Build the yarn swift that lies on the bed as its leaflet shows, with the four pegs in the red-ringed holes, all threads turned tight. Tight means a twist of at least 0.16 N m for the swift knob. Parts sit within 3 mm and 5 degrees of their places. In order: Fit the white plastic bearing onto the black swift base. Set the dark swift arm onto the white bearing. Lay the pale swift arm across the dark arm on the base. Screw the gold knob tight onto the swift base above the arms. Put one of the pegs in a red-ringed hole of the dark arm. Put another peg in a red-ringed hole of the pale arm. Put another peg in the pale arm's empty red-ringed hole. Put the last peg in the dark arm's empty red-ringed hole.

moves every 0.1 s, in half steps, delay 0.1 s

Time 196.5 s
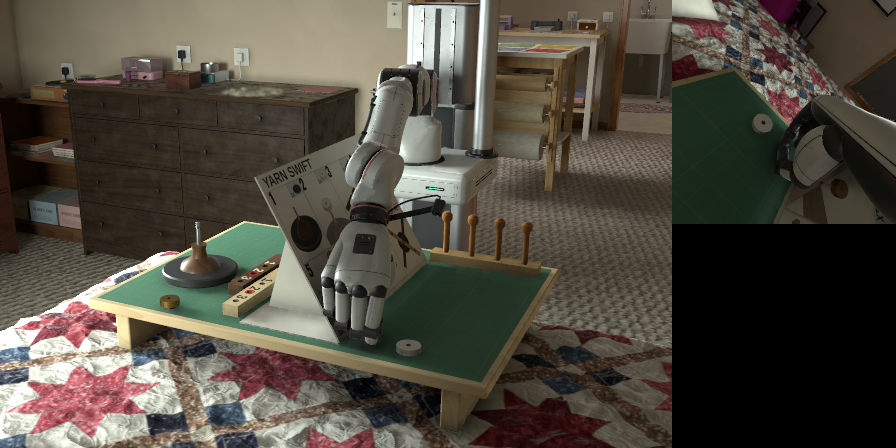C518 R511640542500600500480500402000t524557655i527575657m508562605r486557594l470555585e532556676

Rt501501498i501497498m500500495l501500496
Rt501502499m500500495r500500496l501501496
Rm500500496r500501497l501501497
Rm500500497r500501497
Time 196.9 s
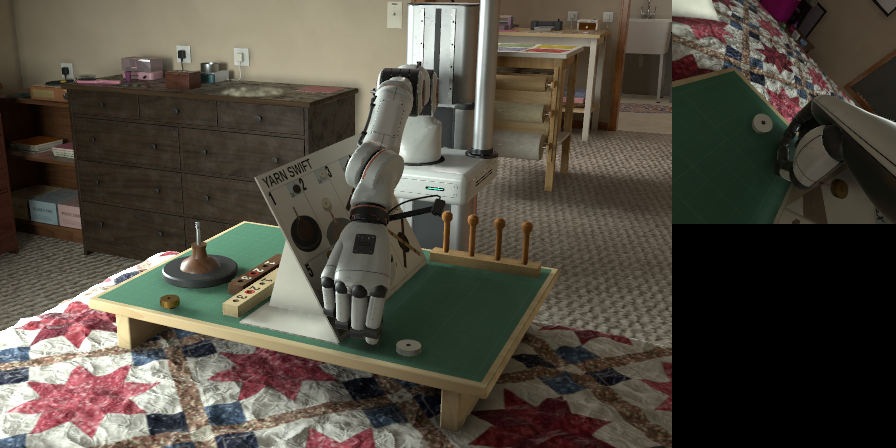C518 R511640542500600500480500402000t524556654i527574657m509562599r486557589l470556580e532556676

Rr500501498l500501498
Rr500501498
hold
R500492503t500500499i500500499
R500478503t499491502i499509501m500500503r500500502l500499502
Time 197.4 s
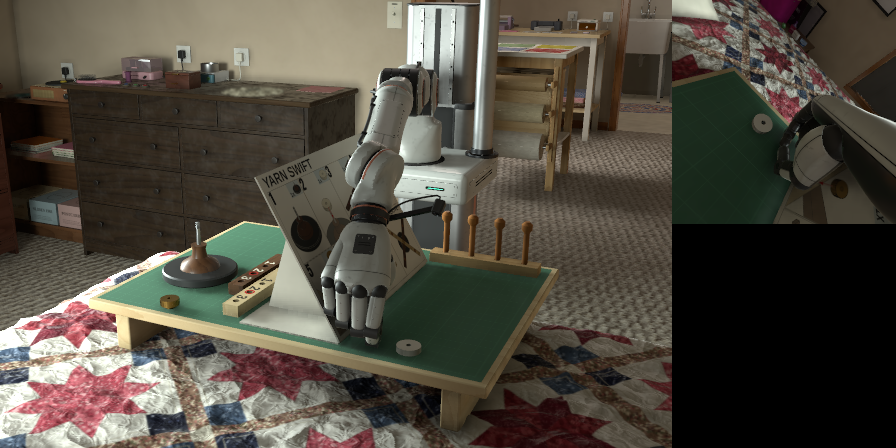C518 R511640542500600500480500402000t524556654i527574657m509562597r486558586l470557578e532556676

R500464503t499482501i498521501r500498504l501498504
R500460503t499477501i498521500m500502505r500497505l500498506
R501472504t499482500i497519499m500500503r500499504l501499504
R501484504t500491500m500499505r500500503
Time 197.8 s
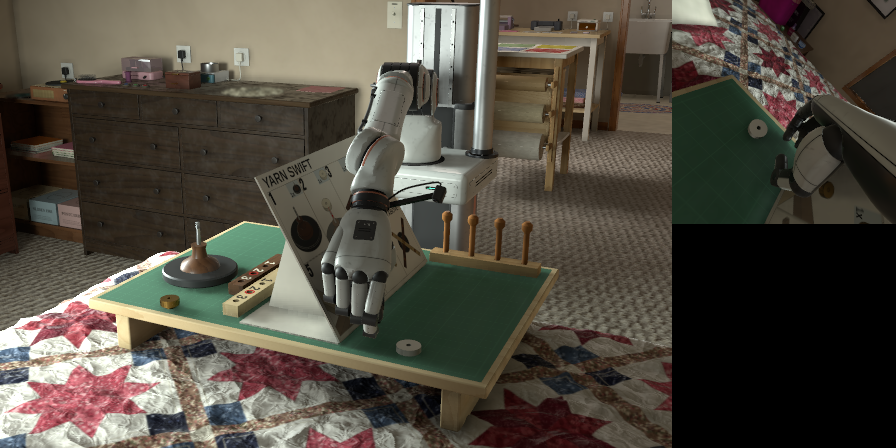C518 R511633542500600500480500402020t523537655i525594657m509563601r486556591l470555583e532553676

Rt500498499i498505500l500500501
Rr499501502l500500501
hold
B500503500
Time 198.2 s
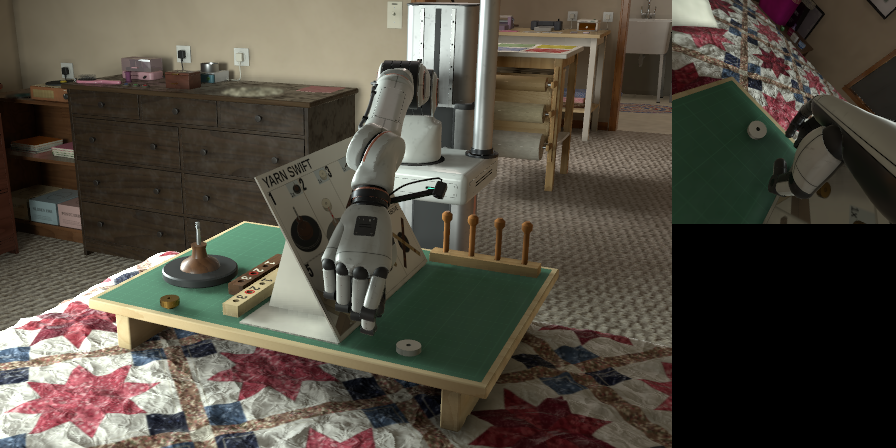C518 R511632542500600500480500402028t523532655i523602656m509561605r486557593l470555585e532552677

B500514500
B501528500
B501536500
B501534500
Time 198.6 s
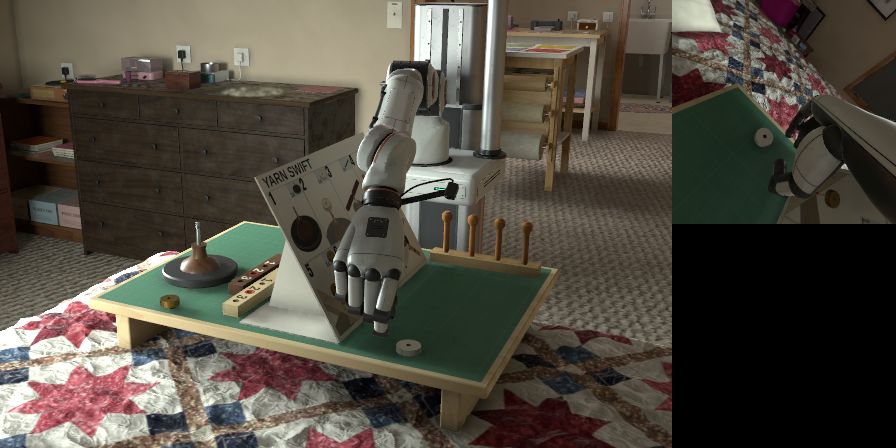C518 R518632539500600500480500402028t523532654i523602657m509561605r486557594l470555585e537552674

B500521500
hold
hold
hold
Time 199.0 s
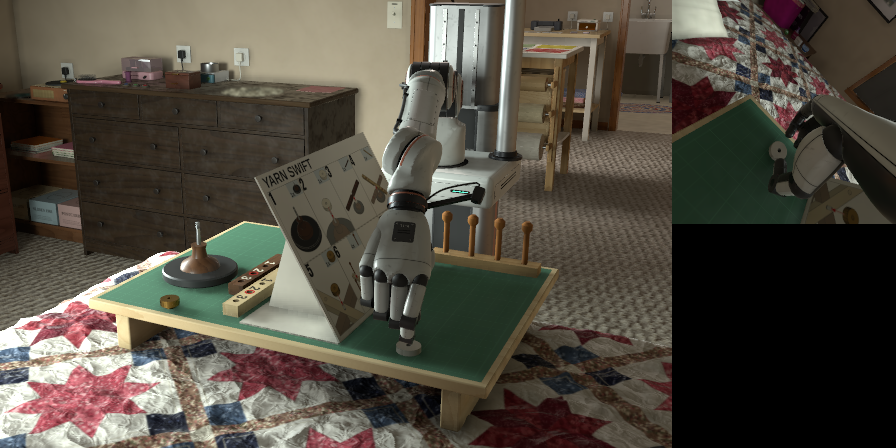C518 R525632536499600501480500402028t523532654i523602657m509561605r486557594l470555585e546552670

hold
hold
hold
hold
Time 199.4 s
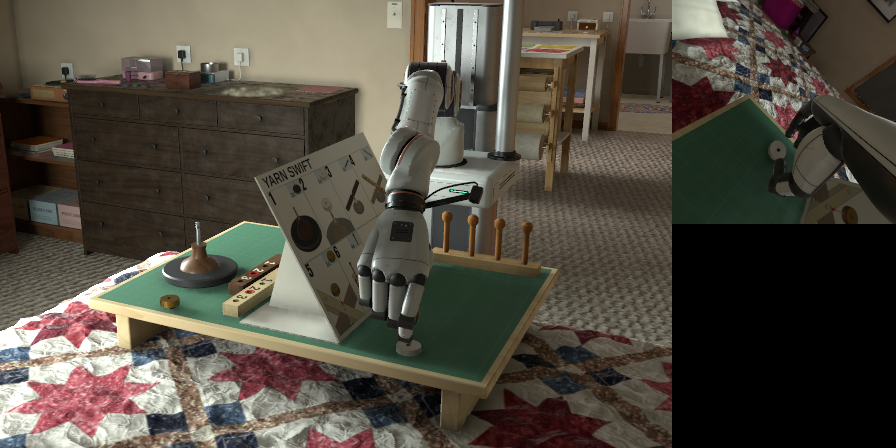C518 R525632536500600500480500402028t523532654i523602657m509561605r486557594l470555585e546552670

R500498503499506499500
R500498503499510496500
R500496503499514496500
R499496501497520494500
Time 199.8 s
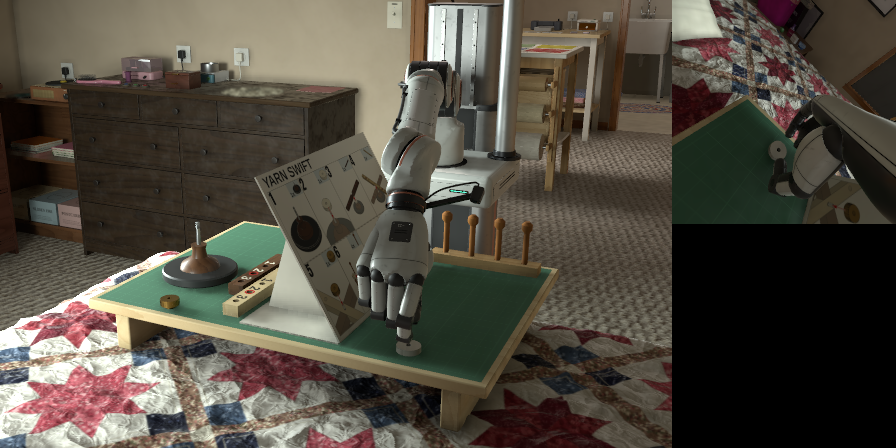C518 R525632536502600500475500403028t523532654i523602657m509561605r486557594l470555585e546551670

R500496500496524493500
R499498501496528493500
R501498501495528491500
R501496501495528491500
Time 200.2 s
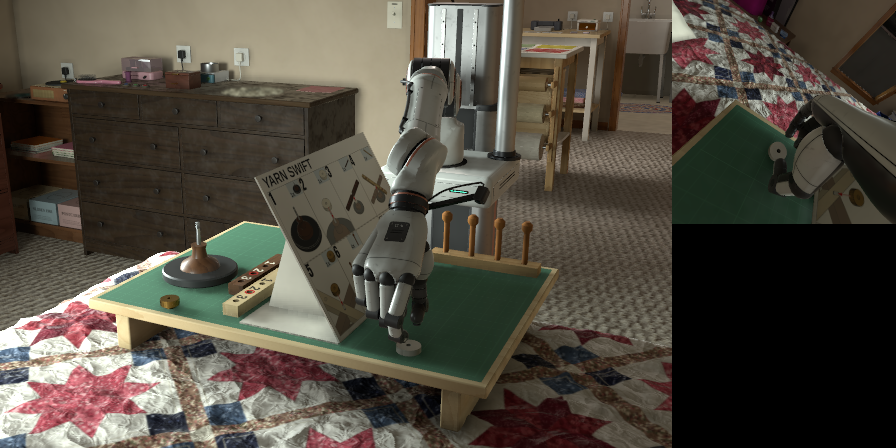C518 R525632535507600497456500410028t523532654i523602657m509561605r486557594l470555585e547550670

R500496503496528493500
R500498503496524496500
R500498503496520496500
R500498503497516497500
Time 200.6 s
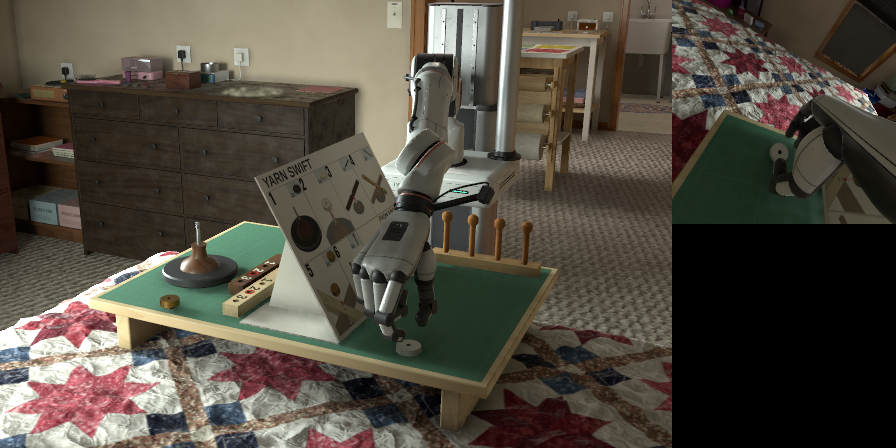C518 R526632535512599491440500420028t523532654i523602657m509561605r486557594l470555585e549547670

R500496503499512499500
R501498501499508499500
hold
hold
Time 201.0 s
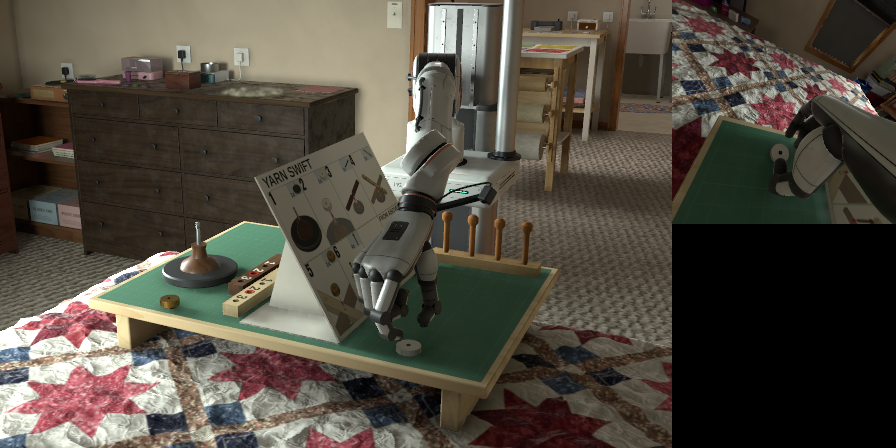C518 R526632534513598489433500426028t523532654i523602657m509561605r486557594l470555585e550547670

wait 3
R498500504
R498504504
R497506503
R497508503
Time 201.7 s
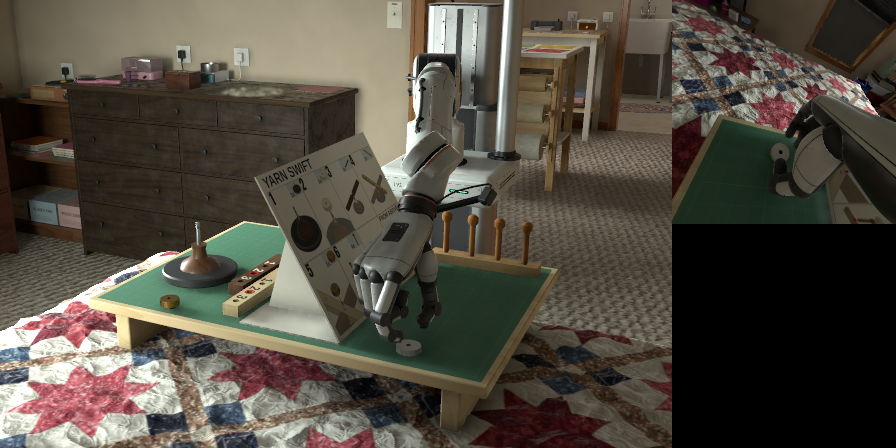C518 R526633534513599489433500425028t523532654i523602657m509561605r486557594l470555585e550547670

R498508504497500500500
R498508504
R497506503
R497508503
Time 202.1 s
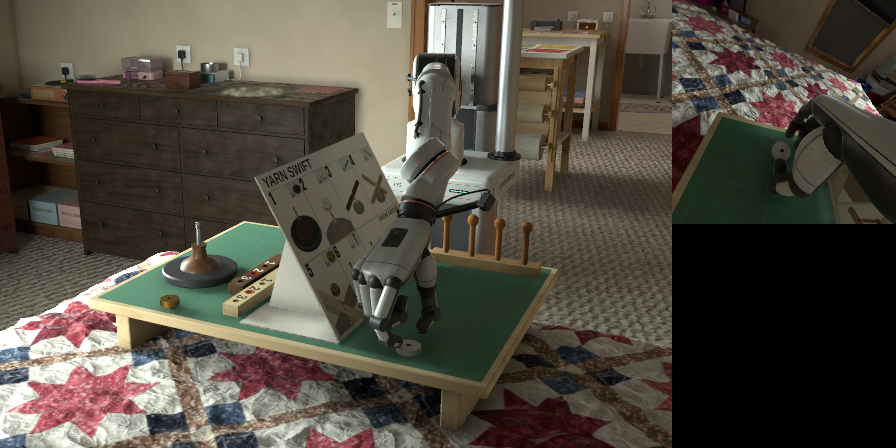C518 R525635535513598488433500425028t523532654i523602657m509561605r486557594l470555585e550547670

R500508503
R500508503
R500508503
R498508504
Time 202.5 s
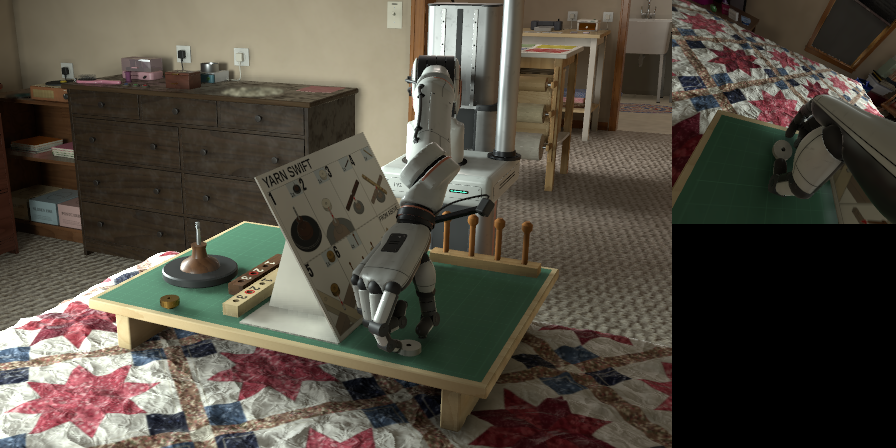C518 R525637534513598488433500425028t523532654i523602657m509561605r486557594l470555585e550549670

R500508503
R500508503
R500508503
R499508501
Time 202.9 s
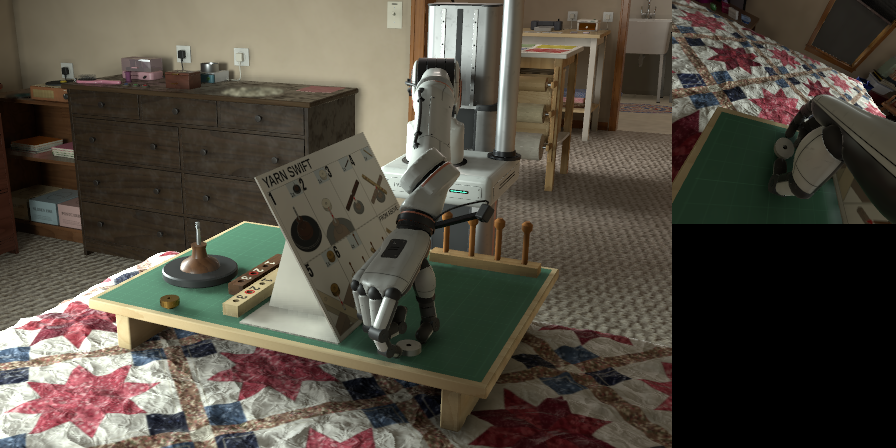C518 R525640535513598488433500426028t523532654i523602656m509561605r486557594l470555585e550550670

R500496503
Rt500500501
hold
hold
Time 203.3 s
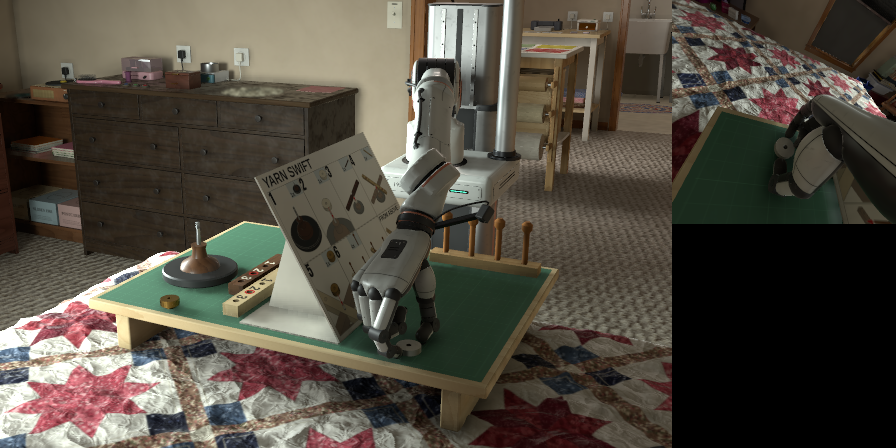C518 R525640535513598488433500426028t523532654i523601656m509561605r486557594l470555585e550550670

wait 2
Rt501507500i501495500
R499498501
Ri501495500
Rt500503500i500495500
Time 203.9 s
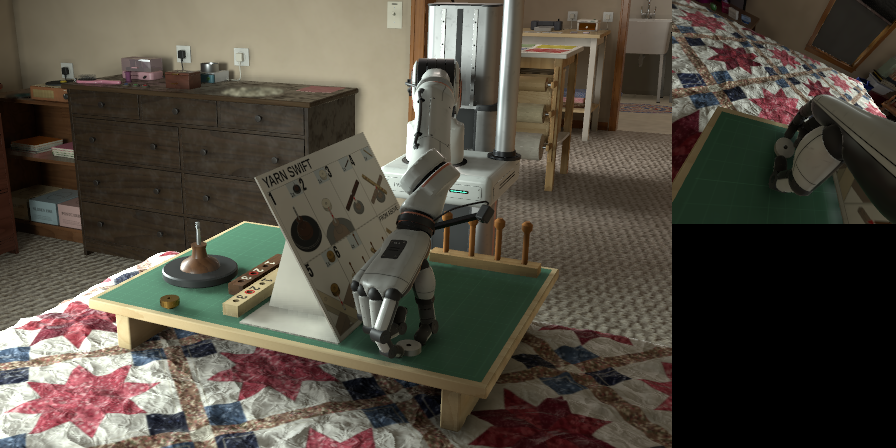C518 R525640534513598488433500425020t524538655i524597657m509561605r486557594l470555585e550550670

Ri500495500
Rt500497500i500499500
Rt500500499i500498499m500500498r500500498l501500498
Rt500502498i500498498m500499495r500500496l501501496
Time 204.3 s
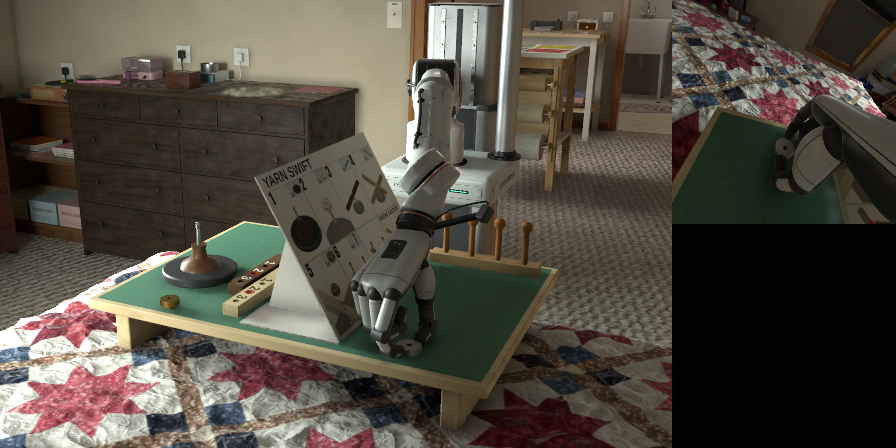C518 R525640534513598488433500425019t524537655i524595657m509561605r486557594l470555585e550550670

Rt501504499i501495498r500500496
Rm500500495r500500496l501501496
Rt500503500m500500495r500500496l501501496
Rt500504499r500501496
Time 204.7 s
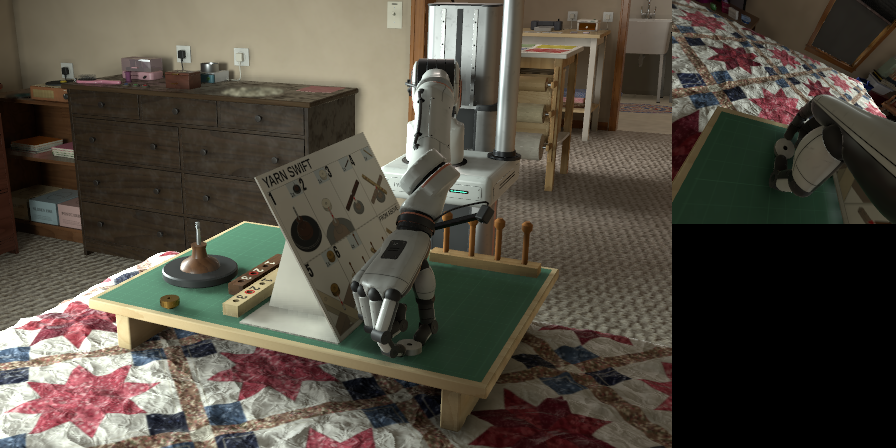C518 R525640534513598488433500425018t524538654i525593656m509561599r486557589l470556580e550550669

Rm500500496r500501496l500501497
R500488503m500501496r500501496l500501497
R498474504
R495454507m500501497r500502498l500501498
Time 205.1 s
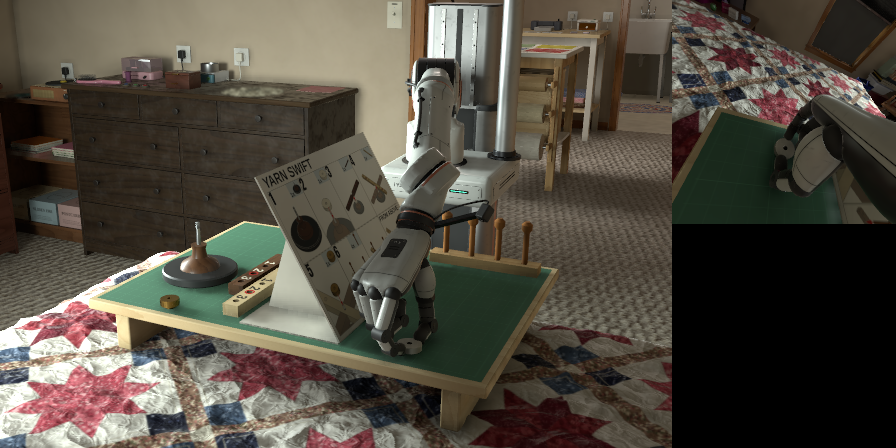C518 R525639534513598488433500425017t524538654i525593656m509561594r486558584l469558576e550550670

R490440509
R479426516
R469414522m500501499r499501499
R460408527
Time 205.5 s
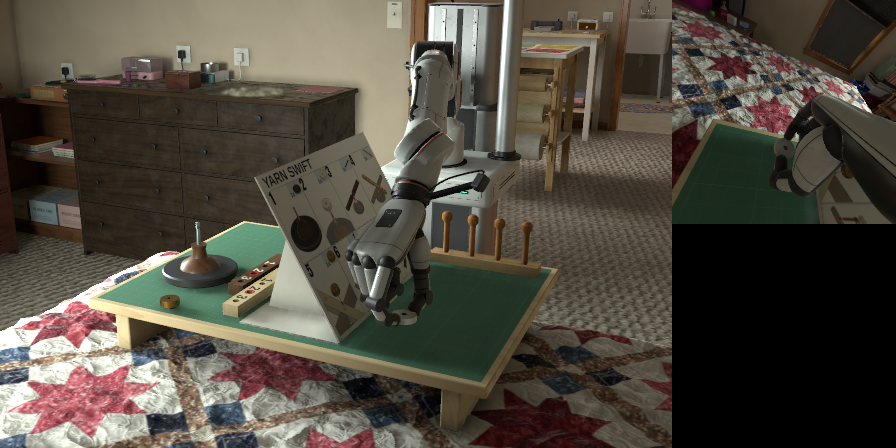C518 R522625537513598487433499426018t524538654i525593656m509562592r486559583l469559575e549541672

R456404531503502500500
R454406536503506500500
R453408537501510499500
R451410538501512499500
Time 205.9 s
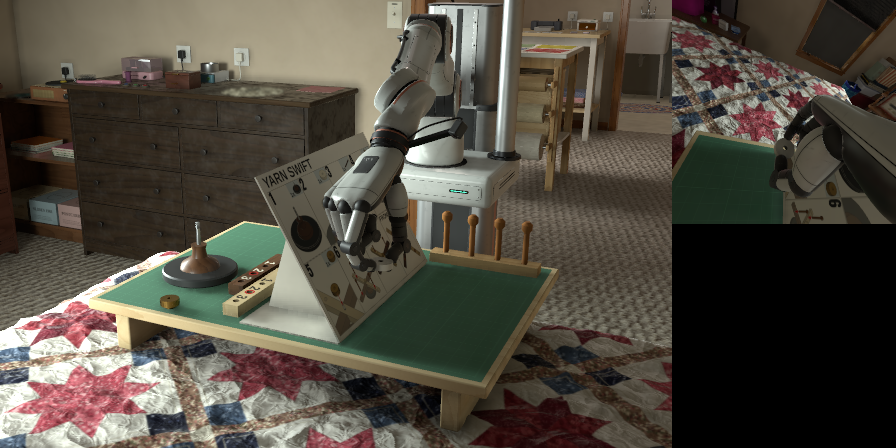C518 R512605543512598487431499428018t524538654i525593656m509563591r485560582l469559574e546528678

R447410542501516501500
R445414546501520501500
R443418551503520500500
R440424553503520500500
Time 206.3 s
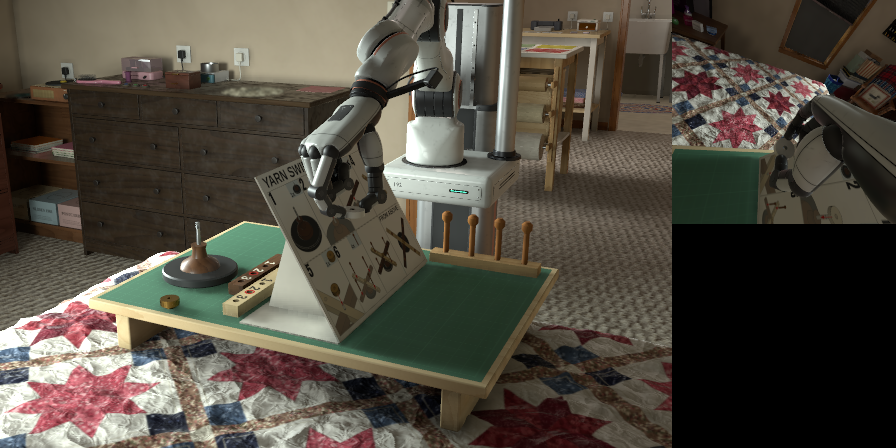C518 R501586552510598485422499437018t524538654i525593656m509563591r485560582l469559574e544517685

R439428557503522500500
R434436564503522500500
R430446568503520500500
R429460571503520500500
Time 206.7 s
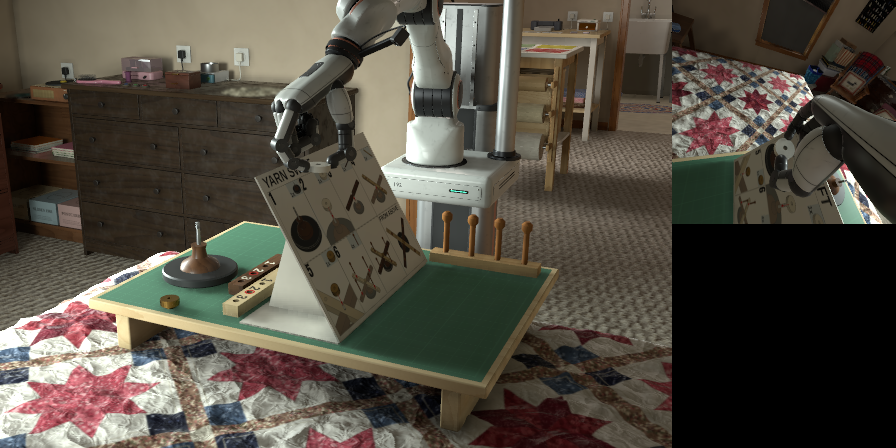C518 R487571564508598484413499450018t524538654i525593656m509563591r485560582l469559574e541509693

R426472577501522501500
R426488579500522500500
R423504579503522500500
R426520577503522500500
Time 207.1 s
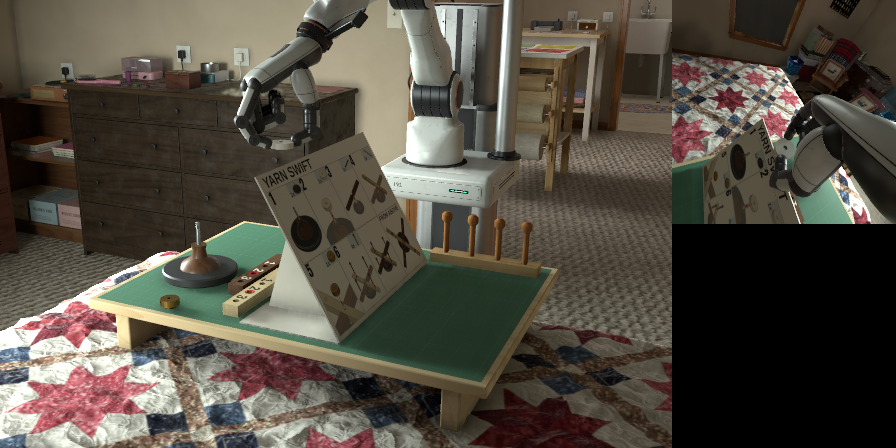C518 R471567581506598483406500465018t524538654i525593656m509563591r485560582l469559574e539501702

R431532575501520501500
R432542574501520501500
R432548571503522500500
R437556567503522500500
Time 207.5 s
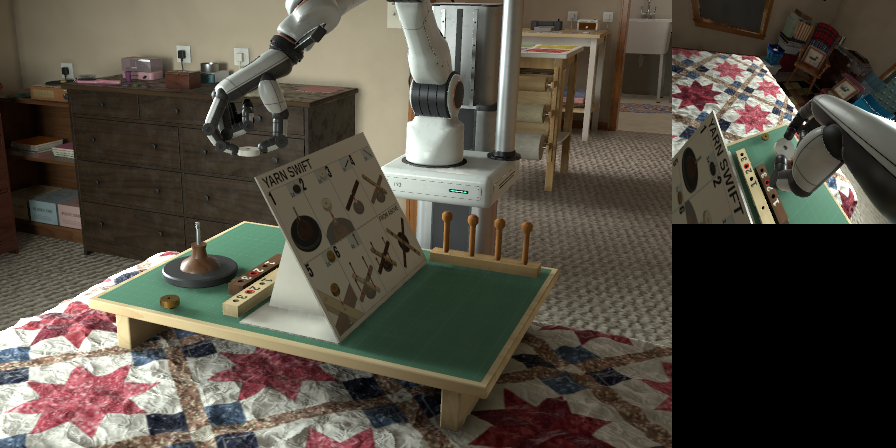C518 R455574597504598482402500480018t524538654i525593656m509563591r485560582l469559574e536497708

R440560565501522501500t501504499i500498500r500501499
R440564562501520501500
R441566560501518501500
R446568556501514501500
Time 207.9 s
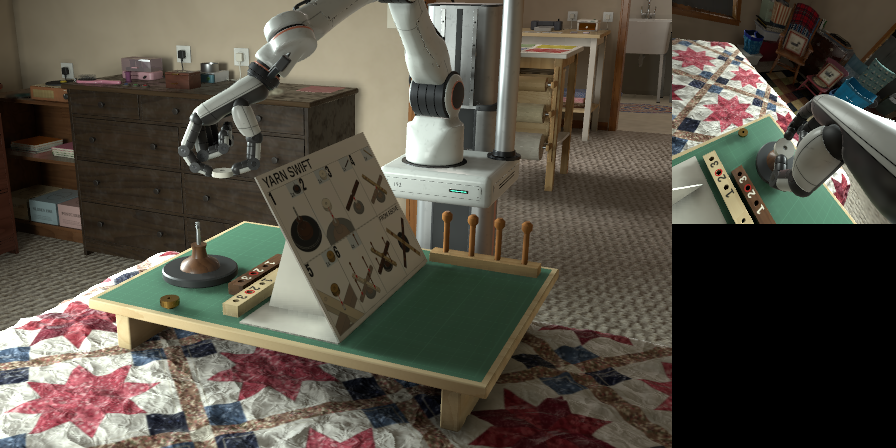C518 R441588610501598483400500495018t524539654i524593657m509563591r486560581l469559574e531498710

R449566551501510501500
R455560543500508503500
R464550535
R476540524
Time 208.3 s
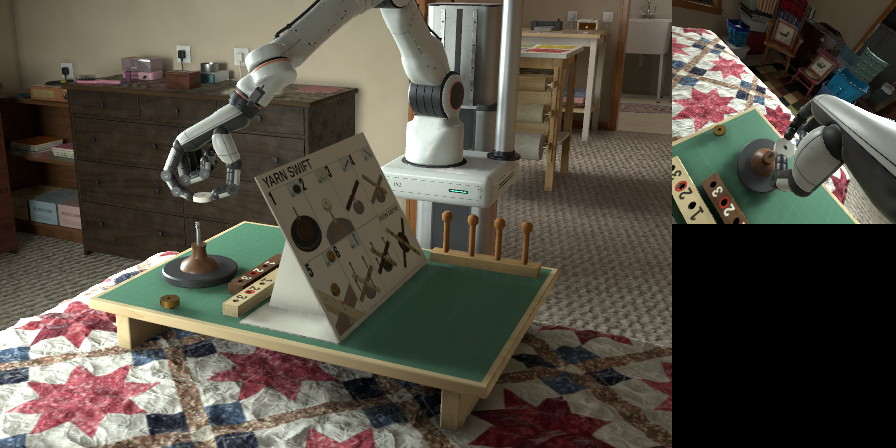C518 R431603621500599483400500502018t524539654i524594657m509563591r486560581l469559574e525501710

R488530513500500500500
R498520507
R500504503
hold
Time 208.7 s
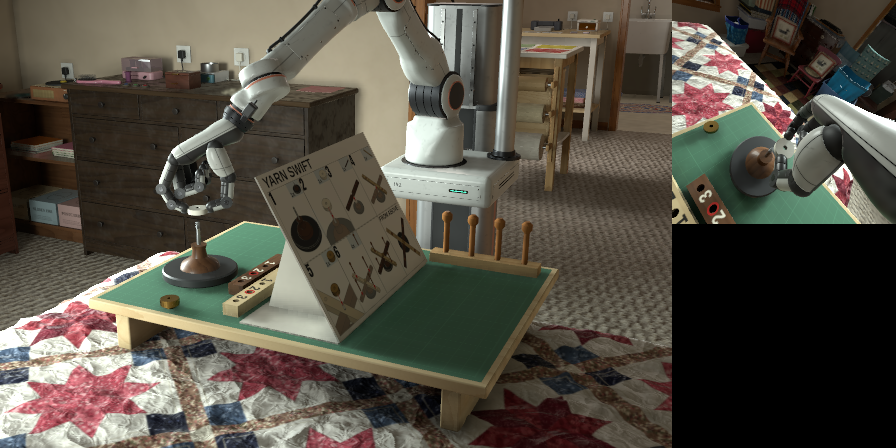C518 R428609623500598483400500502018t524539654i524594657m509563591r486560581l469559574e523503710

hold
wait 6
R503498500
hold
hold
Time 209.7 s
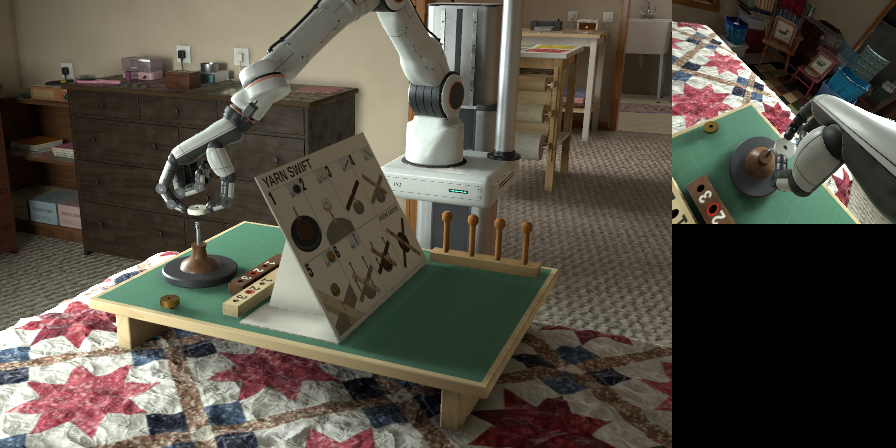C518 R428609623500599483400500502018t524539654i524594657m509563591r486560581l469559574e523503710

hold
R501498499
R502500496
R502502493
R502502493
R502500493
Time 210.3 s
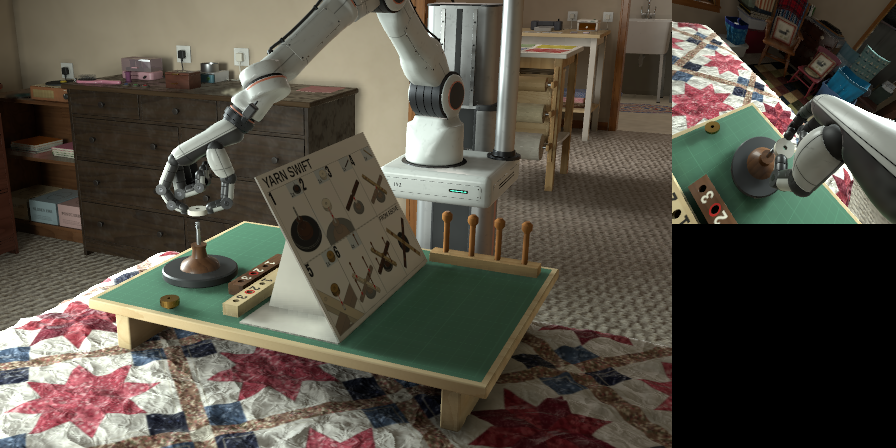C518 R428609622500599483400500502018t524539654i524594657m509563591r486560581l469559574e523503709

R502500493
R502500493
R502500493
R502500493
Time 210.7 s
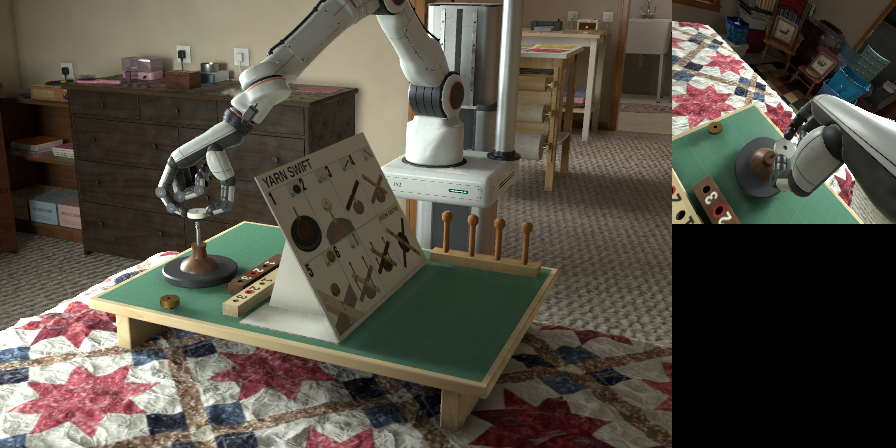C518 R428610620500599483400500502018t524539654i524594657m509563591r486560581l469559574e522504708

R502500493
R502504496
R501506499
R501508501
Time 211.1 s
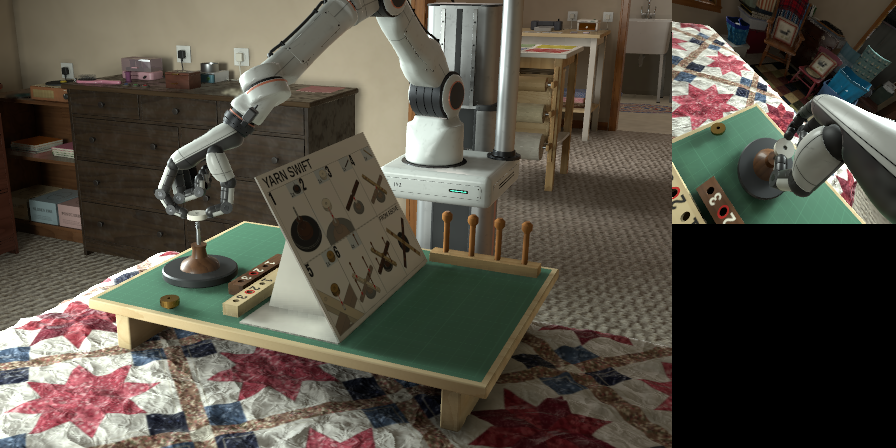C518 R428610618500599483400500502018t524539654i524594657m509563591r486560581l469559574e522505707

R501508501
R501508501
R501508501
R501510501
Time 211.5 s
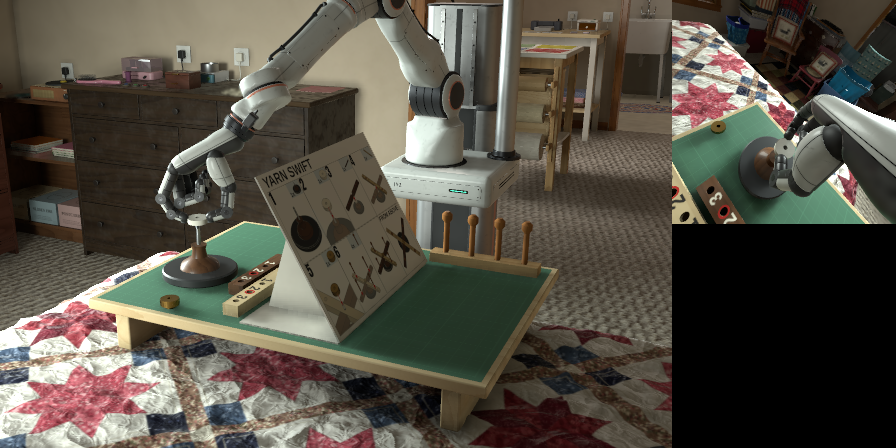C518 R428612618500599483400500502018t524539654i524594657m509563591r486560581l469559574e522506706

R501510501t500502500i501496499
R501496501
hold
R501498501t500501500i501496498
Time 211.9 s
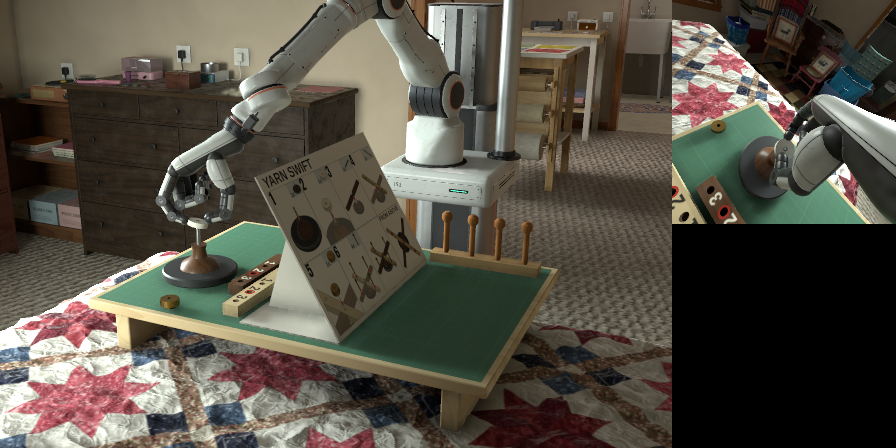C518 R428613618500599483400500502014t525542653i525592657m509563591r486560581l469559574e521506706

Rt500502500i500496498
hold
hold
R501484504i501495498
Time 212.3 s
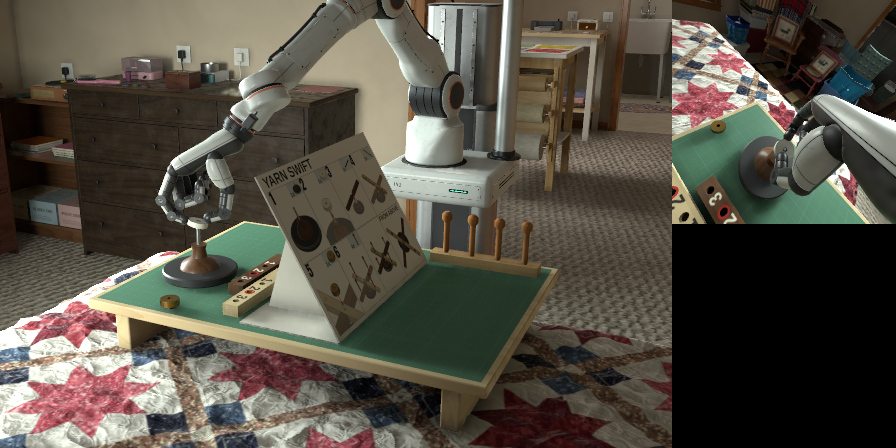C518 R428613618500599483400500502013t525543653i524592657m509563591r486560581l469559574e521506706

R502472509
R503470519t500501500
R504484529i500498500
R502494523t500499501i500502502m500499504r500499503l501499502
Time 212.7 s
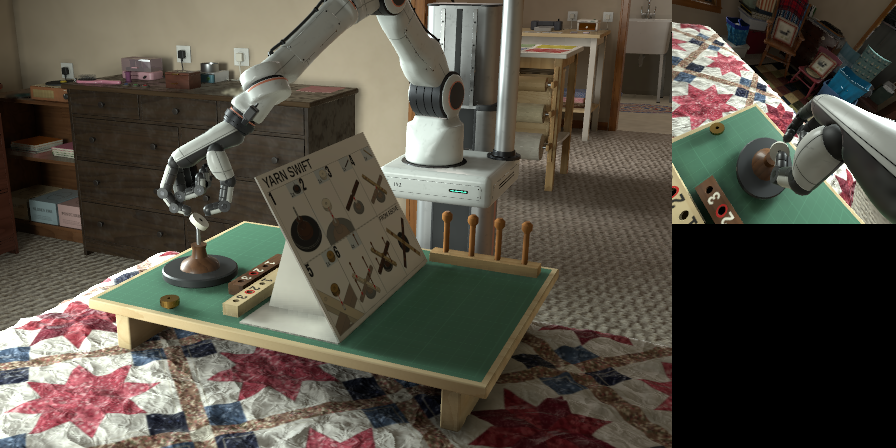C518 R429609620500598483400500502010t525544653i525587655m509563591r486560581l469559574e523504708

R501498510t500503501i500498502m500499515r500497512l501497510
Rt499504501i500497501m500499514l501497510
R501498501i500495500
Rt500504500i501495500
